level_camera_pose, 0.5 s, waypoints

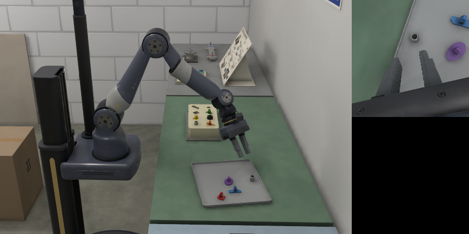R 262 831 1434, 37 82 -43, -77 1 -64, 30. Base. Camera 930, 0 43 90, 100 0 0
R565708608537582457423501436030 B500500500

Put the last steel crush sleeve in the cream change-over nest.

R568715600538582457426499433033
